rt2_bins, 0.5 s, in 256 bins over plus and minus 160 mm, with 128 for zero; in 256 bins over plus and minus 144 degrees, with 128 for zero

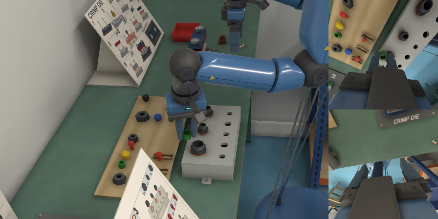R 314 -158 131, 0 0 -100, 0 -100 0, 94. L 401 307 100, 7 -16 -98, -94 -35 -1, 25. Base. Camera 182 1307 857, 22 -80 -55, -97 -21 -8

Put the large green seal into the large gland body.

0 128 128 128 128 128 128 0 106 133 123 125 127 128 255 128 128 128
